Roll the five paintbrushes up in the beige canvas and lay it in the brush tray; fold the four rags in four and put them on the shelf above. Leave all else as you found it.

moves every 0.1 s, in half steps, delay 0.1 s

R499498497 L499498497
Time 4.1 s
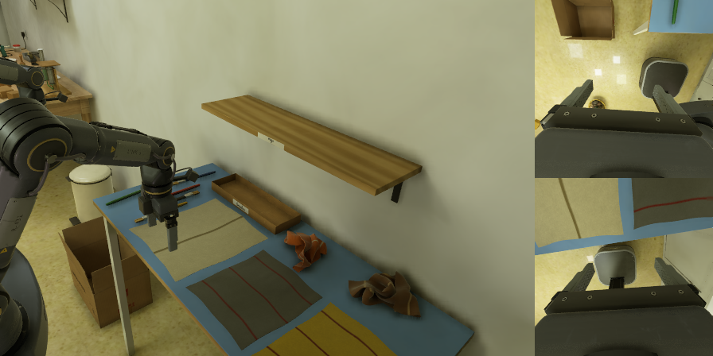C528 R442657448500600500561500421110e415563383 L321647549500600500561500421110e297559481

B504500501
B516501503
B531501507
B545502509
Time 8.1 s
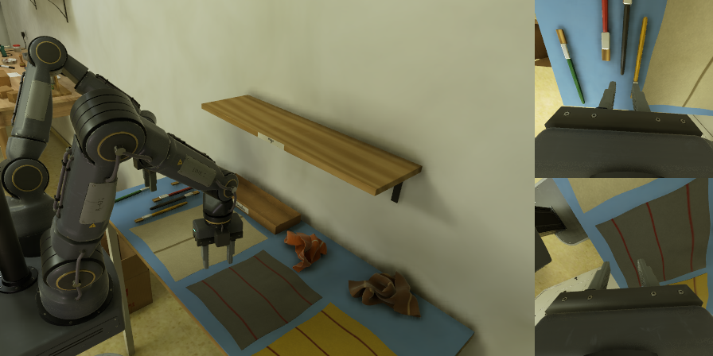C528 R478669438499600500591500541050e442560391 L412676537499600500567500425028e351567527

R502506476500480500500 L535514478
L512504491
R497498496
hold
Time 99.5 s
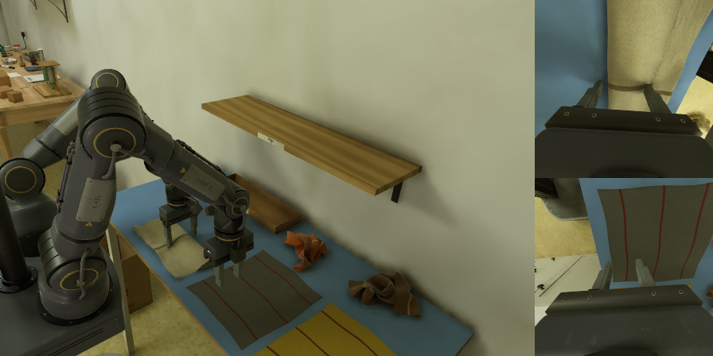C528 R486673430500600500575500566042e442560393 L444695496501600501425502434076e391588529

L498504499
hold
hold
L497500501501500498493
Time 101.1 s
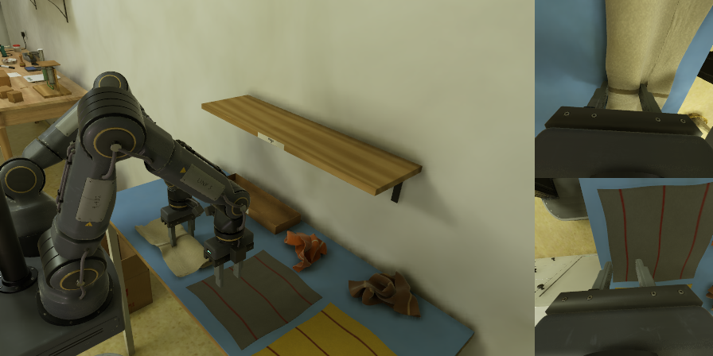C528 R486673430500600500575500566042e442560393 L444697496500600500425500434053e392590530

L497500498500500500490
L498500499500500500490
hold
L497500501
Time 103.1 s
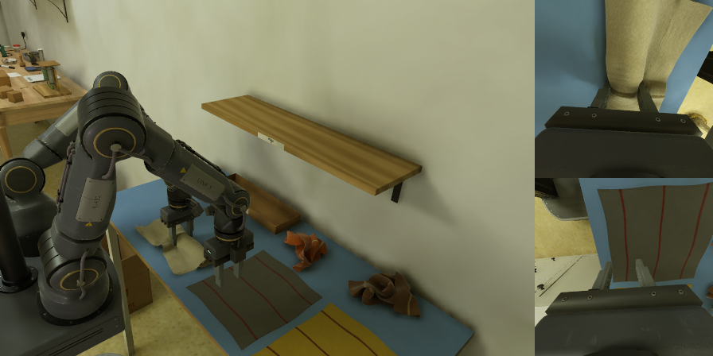C528 R486673430500600500575500566042e442560393 L443696496500600500425500434046e392589529

L498468499
L498468499
L497468501
L499466502
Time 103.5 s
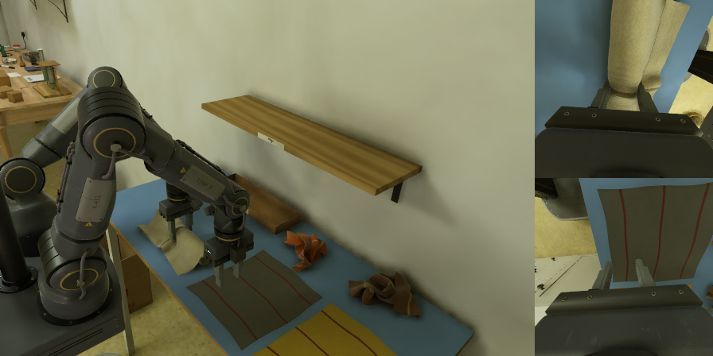C528 R486673430500600500575500566042e442560393 L443690496500600500425500434046e389586529

L501464503e484492505
L502462505
L503462506
L504462509
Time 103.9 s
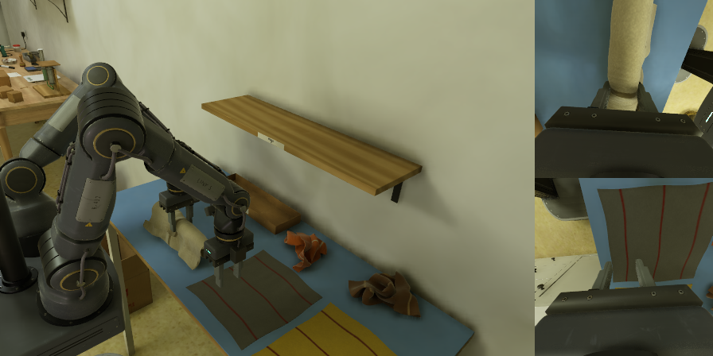C528 R486673430500600500575500566042e442560393 L444682496500600500425500434046e385583529

L506460510
L507458513
L508460511
L503472506
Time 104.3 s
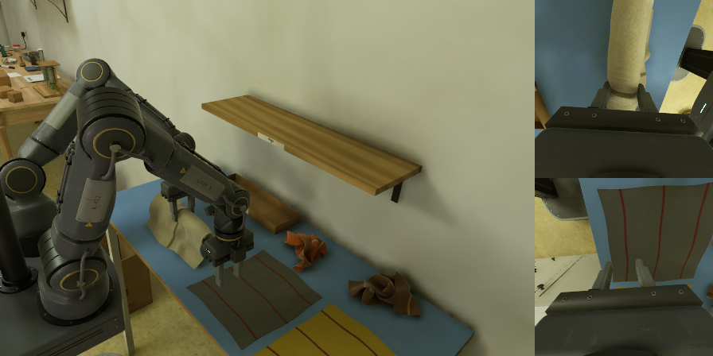C528 R486673430500600500575500566042e442560393 L445674499500600500425500434046e382581529

hold
hold
hold
L497498501500500500490
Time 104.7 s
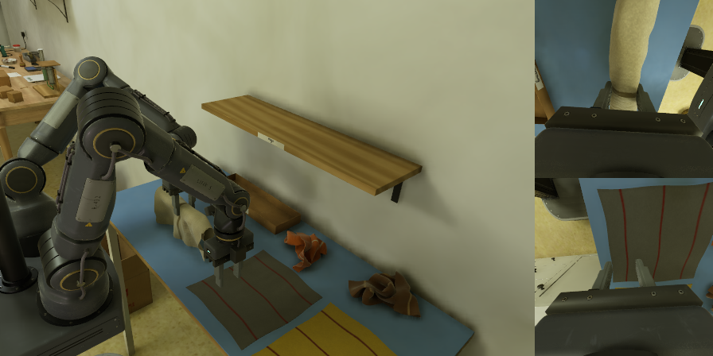C528 R486673430500600500575500566042e442560393 L446671499500600500425500434040e381580529

L497498501500500500490
L497498501500500500490
hold
hold
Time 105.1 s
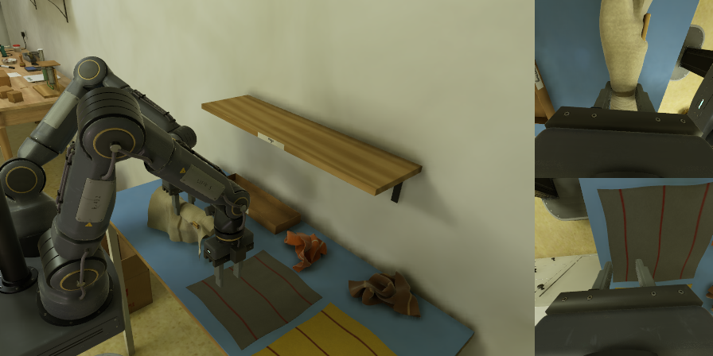C528 R486673430500600500575500566042e442560393 L446671500500600500425500434039e381580529

hold
L498500499
hold
hold
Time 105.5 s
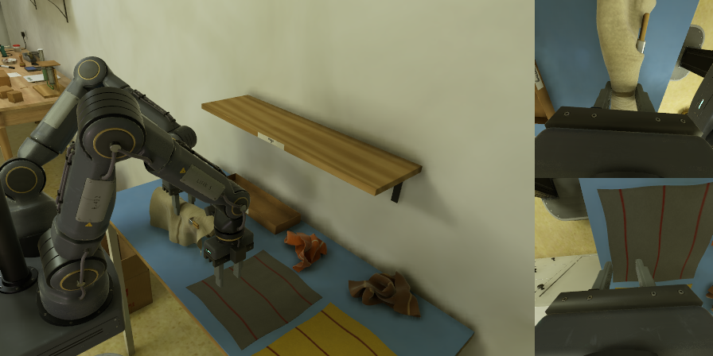C528 R486673430500600500575500566042e442560393 L446671500500600500425500434039e381580529

hold
hold
hold
hold
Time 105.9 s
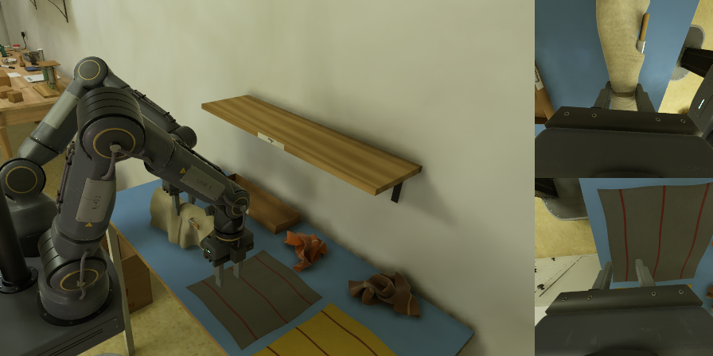C528 R486673430500600500575500566042e442560393 L446671499500600500425500434039e381580529

hold
hold
hold
hold
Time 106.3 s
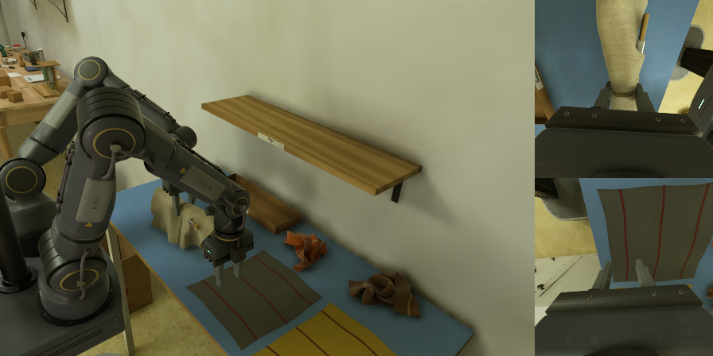C528 R486673430500600500575500566042e442560393 L446671499500600500425500434039e381580529

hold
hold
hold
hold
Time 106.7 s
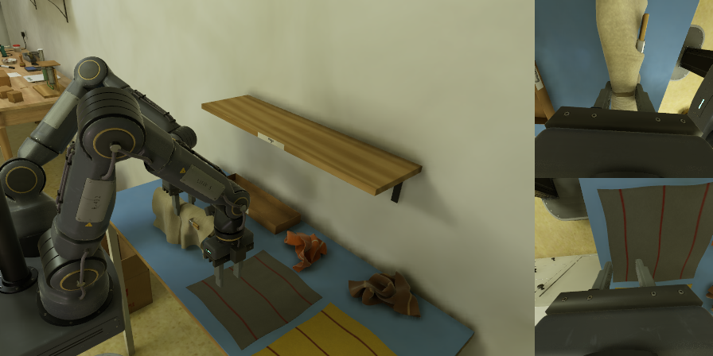C528 R486673430500600500575500566042e442560393 L446671499500600500425500434039e381580529

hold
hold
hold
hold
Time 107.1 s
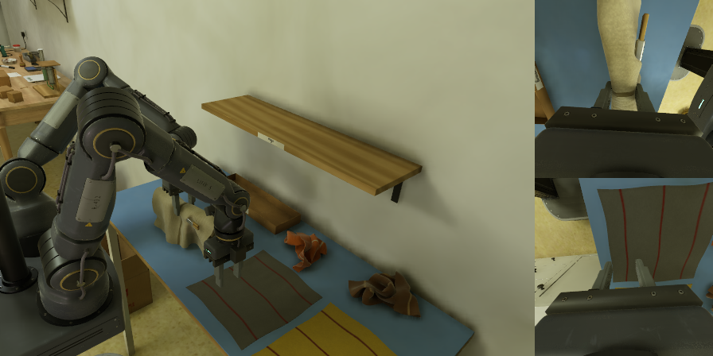C528 R486673430500600500575500566042e442560393 L446671499500600500425500434039e381580529

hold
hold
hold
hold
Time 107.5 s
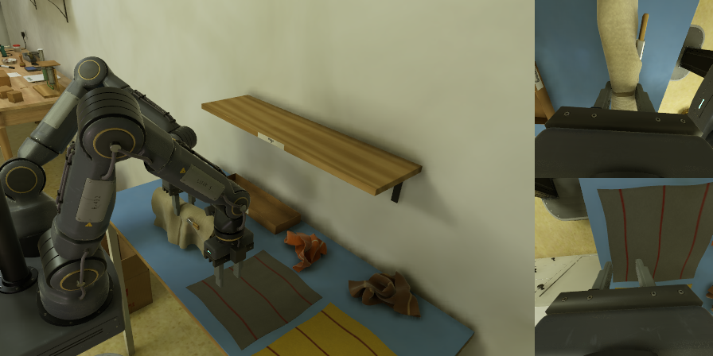C528 R486673430500600500575500566042e442560393 L446671499500600500425500434039e381580529

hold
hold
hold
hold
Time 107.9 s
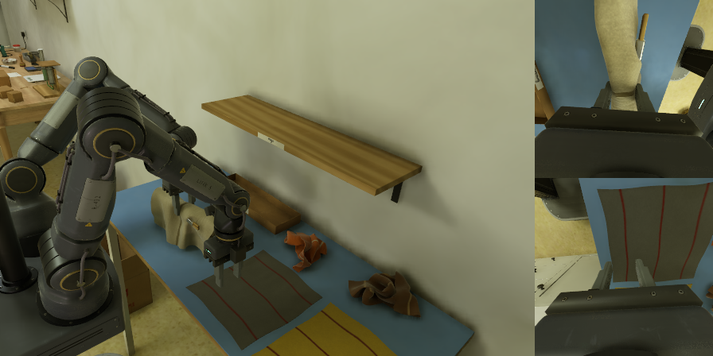C528 R486673430500600500575500566042e442560393 L446671500500600500425500434039e381580529

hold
L498498499500502500490
L498498499500500500470
hold
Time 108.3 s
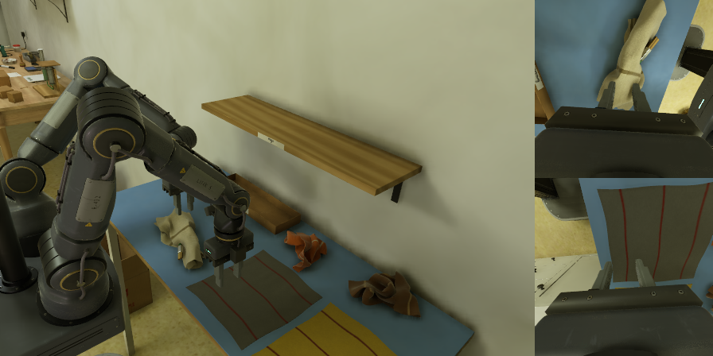C528 R486673430500600500575500566042e442560393 L446671499500600500425500434030e381580529

hold
hold
hold
hold
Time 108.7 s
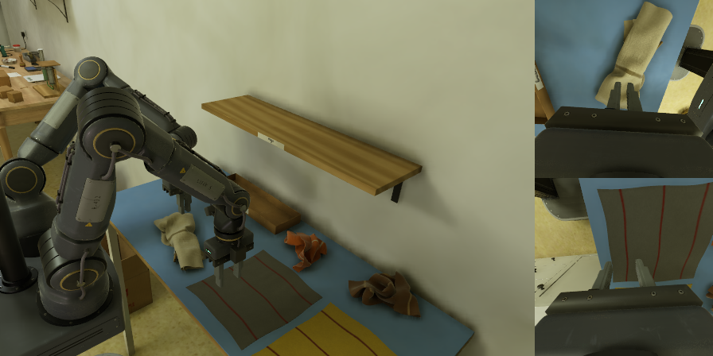C528 R486673430500600500575500566042e442560393 L446671499500600500425500434003e381580529

hold
hold
R484508541 L481506521500500500508
R470518582 L463512541500500500513
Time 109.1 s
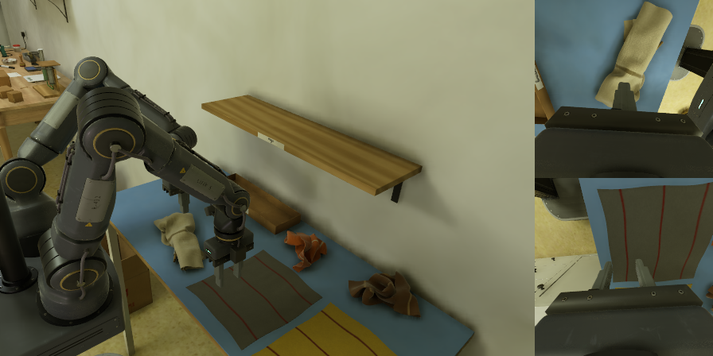C528 R486673430500600500575500566042e442560393 L446671499500600500425500434000e381580529

R463520599 L456514553
R468518590 L455514551500500500520
R469516579 L455514551
R472516569 L456514549500500500509
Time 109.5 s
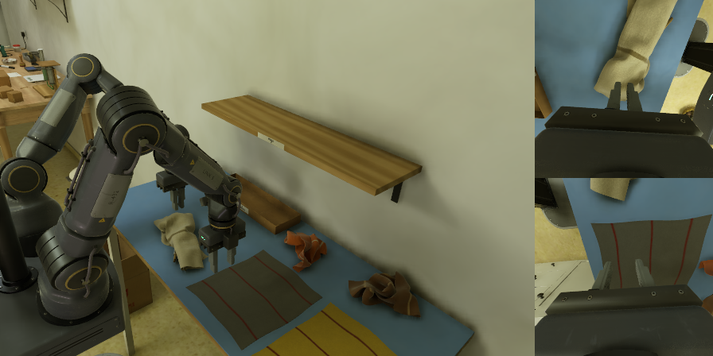C528 R480677448500600500575500566042e448562403 L438674509500600500425500434018e373579533

R477512561 L456514549e458502522
R481512554 L455516551501500498507
R483508543 L456516549
R486506533500500500497 L457514547500500500506
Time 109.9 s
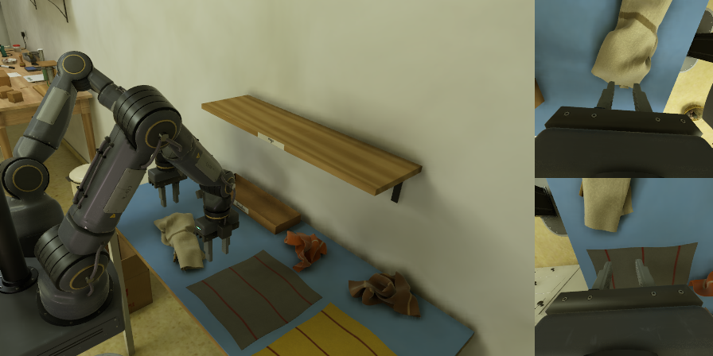C528 R475680461500600500575500566042e451564413 L429678520500600500425500434034e364578537

R490504522 L456514549
R495502513 L458512545
R497500505501500498497 L475506527
L491502509
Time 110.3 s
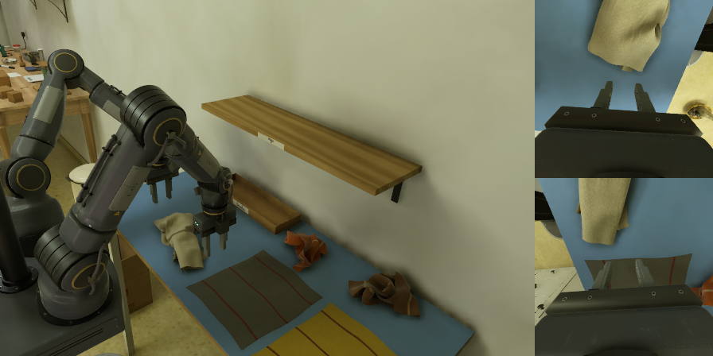C528 R473681466500600500575500566042e452566417 L421681529500600500425500434040e356578539

hold
hold
hold
hold
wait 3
